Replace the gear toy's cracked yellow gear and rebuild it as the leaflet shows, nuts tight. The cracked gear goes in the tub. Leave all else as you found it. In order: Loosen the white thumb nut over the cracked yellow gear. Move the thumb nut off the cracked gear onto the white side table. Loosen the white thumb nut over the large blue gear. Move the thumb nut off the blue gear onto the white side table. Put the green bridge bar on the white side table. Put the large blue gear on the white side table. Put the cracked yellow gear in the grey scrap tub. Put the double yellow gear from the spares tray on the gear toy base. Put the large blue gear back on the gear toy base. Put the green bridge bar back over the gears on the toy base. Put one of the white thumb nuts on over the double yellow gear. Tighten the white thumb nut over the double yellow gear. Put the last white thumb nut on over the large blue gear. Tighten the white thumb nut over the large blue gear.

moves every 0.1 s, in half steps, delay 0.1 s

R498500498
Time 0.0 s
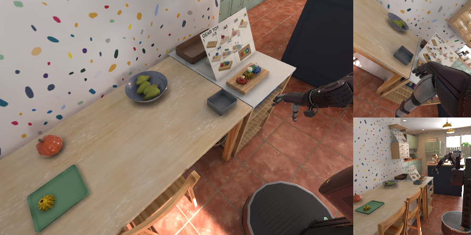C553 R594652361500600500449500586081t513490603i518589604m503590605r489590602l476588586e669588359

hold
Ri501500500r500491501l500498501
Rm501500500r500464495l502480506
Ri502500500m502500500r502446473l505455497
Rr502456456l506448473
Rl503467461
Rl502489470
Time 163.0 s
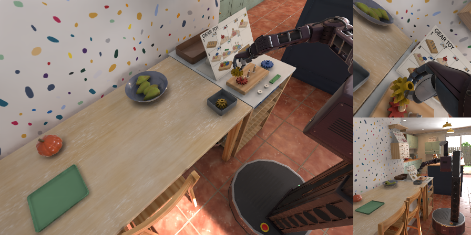C553 R573664452500600501441499581017t513524604i520553605m505553605r492535547l482535543e654610432

B499478478
B500487487
hold
hold
hold
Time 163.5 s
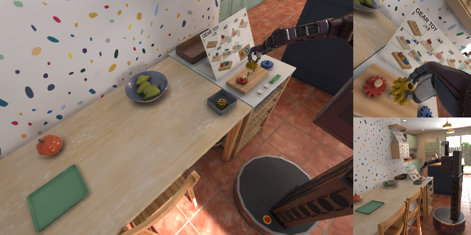C553 R591664462500600501447499585017t513524604i520553605m505553605r492535547l482535543e670610435

hold
hold
hold
hold
R498498496
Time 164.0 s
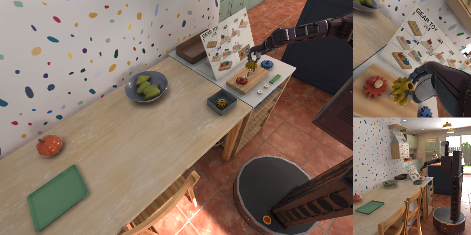C553 R591664462500600501447499585017t513524604i520553605m505553605r492535547l482535543e670610435

hold
hold
hold
R500508500
R500516502
R500520504
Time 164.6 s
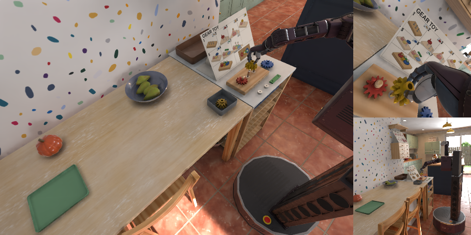C553 R591664462500600501447499585017t513524604i520553605m505553605r492535547l482535543e670610435

R498516502
hold
R500502498
hold
R500498498
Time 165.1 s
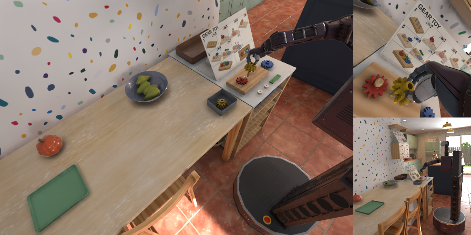C553 R591668463500600501447499585017t513524604i520553605m505553605r492535547l482535543e670612435

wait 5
R500500498
hold
R500504498
R498508498
R498510498
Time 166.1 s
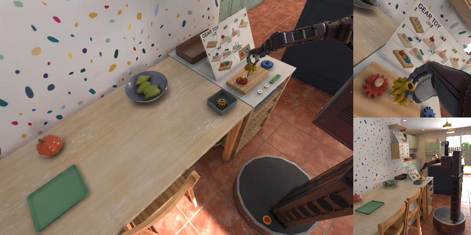C553 R591669463500600501447499585017t513524604i520553605m505553605r492535547l482535543e670612435

R500510498t502511497r499501499
R500510498
R500510498
R500510496
R500510496
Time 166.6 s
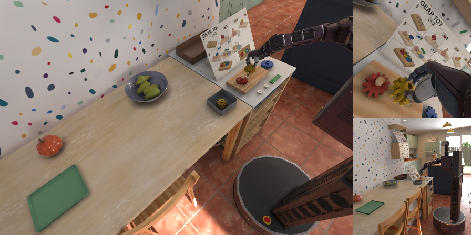C553 R591672463500600501447499585017t513524604i520553605m505553605r491536547l482535543e670614435

R498510498
R498510498
R500510498
R500512498
R500512498
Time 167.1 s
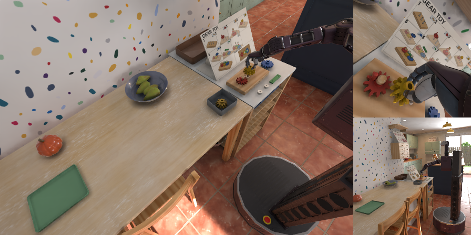C553 R591675463500600501447499585017t513524604i520553605m505553605r491536547l482535543e669616435

R500510498
R500508498
R500510498
R500510498
R500510496
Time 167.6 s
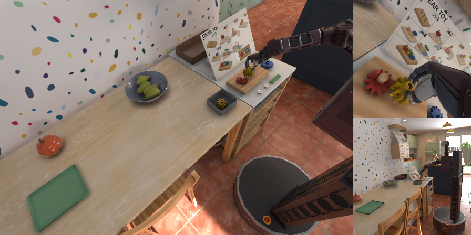C553 R591678463500600501447499585017t513524604i520553605m505553605r491536547l482535543e669617434

R500508496
hold
hold
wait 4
R500500498500498500500
R500500498500496500500t500511497
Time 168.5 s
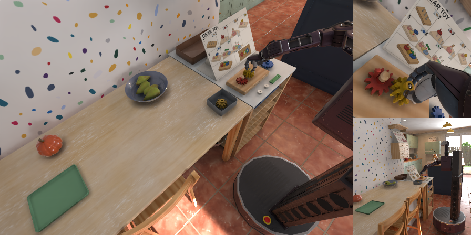C553 R591679463500600501447499585017t513524604i520553605m505553605r491536547l482535543e669618434

R502502498500496500500
R502504498
R500508498
R500510498
R500510498
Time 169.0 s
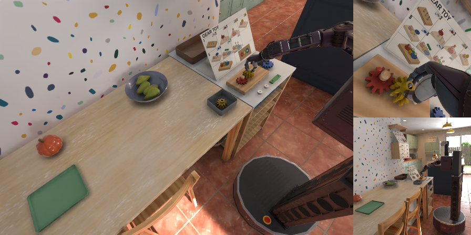C553 R591680463500600500445499584017t513524604i520553605m505553605r491536547l482535543e669619434

R500510498
R500510498
R500510498
R500506498
hold
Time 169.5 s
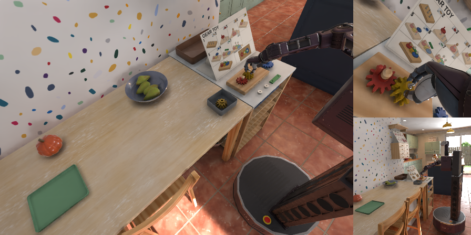C553 R591683463500600500445499584017t513524604i520553605m505553605r491536547l482535543e668620434

R502502498
hold
hold
R500498498
hold
hold
R500500498
R500498498
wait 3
R500502498t500508498i499495499m500496498
R500504498500498500500t500502500i500499500m500499500
Rt500499500i500501500m500501500
R502500498500498500500t500497500i500504500m500504500
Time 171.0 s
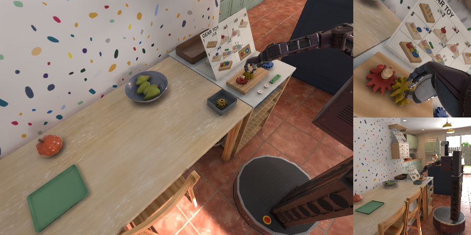C553 R591683463500600501445499584018t513523604i520554605m505553605r491536547l482535543e668620434

R502484498t500495500i500506500m500507500r500500501
R502464500500498500500t500491500i500510500m500510500l500499503
R508448505t500494500i499507500m500507500r500498505
R523446514502496500500r500499503l501498505
R547460532502494500500i499500500r500499505
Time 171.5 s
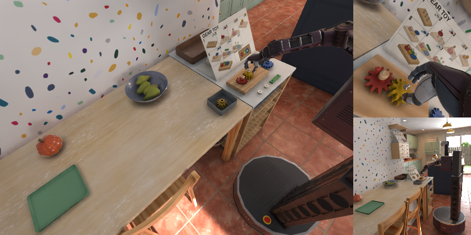C553 R592678463500600500444500583035t513515604i520563606m505563605r491535549l481534545e670618434

R566478549500494500500r500499504l500500502
R579492560500496500500r500499504l500500502
R581496562500494500500r500500502e551482486
R581498560500494500500r500500501e545482486
R583498559500494500500
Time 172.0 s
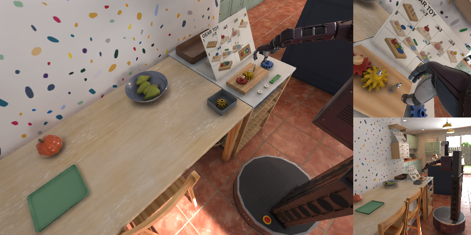C553 R608673476500600501440499580037t513514604i519564605m505564605r491534555l482533549e683613432

R581504560500496500500
R577512558500496500500
R560534545502494500500
R538554527502494498500
R519556510502496498500
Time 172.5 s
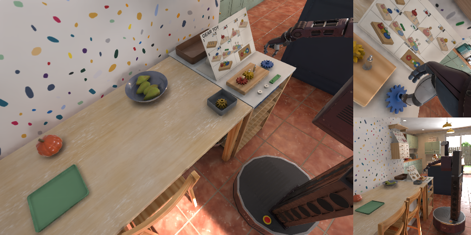C553 R627676490499600500436499577037t513514604i519564605m505564605r491534555l482533550e689612429

R506542502
R500522498500498500500
hold
hold
hold
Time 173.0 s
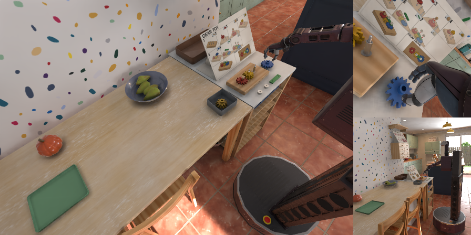C553 R630685492500600500434500575037t513514604i519564605m505564605r491534555l482533550e687616429

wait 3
R498512498t500503500i500498500m500499500
R498526498t500508499i500496499m500497499r500500499l501500499
R498532496t500503500i500498500m500499500r500500501l501500500
R498528496t500499500i501500500
R500516498m500500501r500500501l500500501
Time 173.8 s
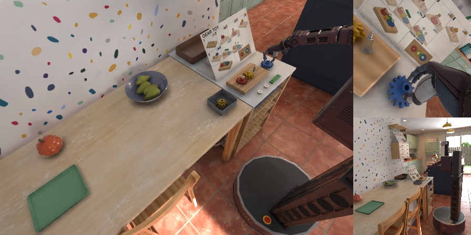C553 R629689492500600500434500575029t513520604i519561605m505562604r491534555l482533549e686618430

Ri500501500
hold
Rt500506500i500495500m500494500
Rt500510500i500495500m500495500
Rt500504500i500495500m500495500
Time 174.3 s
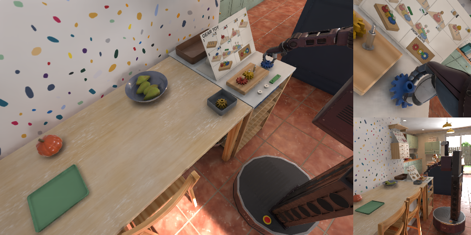C553 R629691492500600500434500575028t513519604i520560605m505559605r491534556l482533550e685620430

Rt500504500i500495500m500495500
Rt500503500i500495500m500495500
R500500498t500504499i500498499m500499499r500500499
Rt501509498i499498499m500498499r500500498l500500498
Rt501512497i499496499m500497498r500500497l501500498
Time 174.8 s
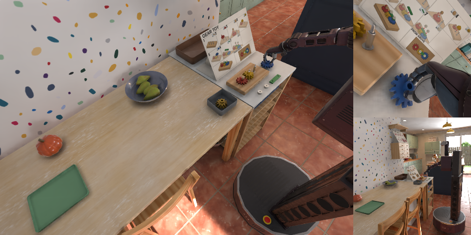C553 R629691492500600500434500575019t513523605i520555605m505555605r491534555l482533550e685620430

Ri499495499m500496498
Rt501511497i499493498m500494498r500500498l501501498
Ri499492498r500500498
Rr500500498l500500498
Rr500500498l500500498
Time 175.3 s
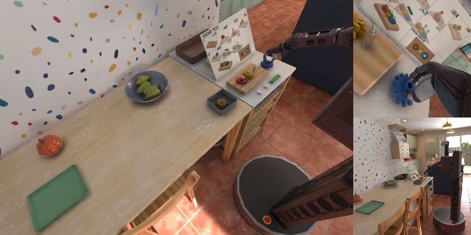C553 R629692492500600500434500575017t513525604i520555605m505554605r492534552l482534547e685620430

hold
R498490498i499493498r500500498l500500498
R498474498e508482499
R498454496502502500500e516472499
R495438492m500496499r500501498l500501499e516468501
R487426487500502500500
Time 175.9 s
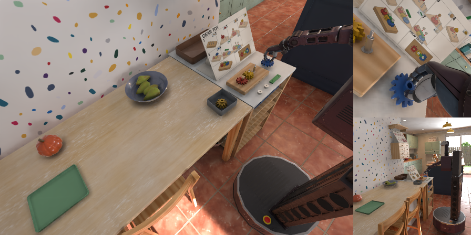C553 R629687492500600501435499576017t513525604i520555605m505554605r492533549l482533544e687617430

R476416482498504500500
R462418471
R447430460500504500500
R434450449
R423474444500502500500
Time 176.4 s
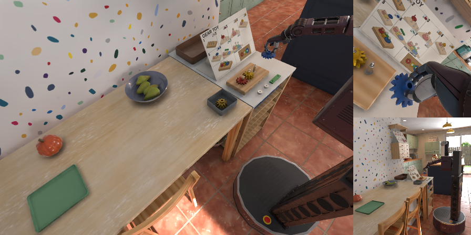C553 R622668487500600501437499578017t513525604i520555605m505554605r492534548l482534543e689609430

R419488442500502500500
R423498444500504500500
R442506455e469502511
R466516473
R487518489
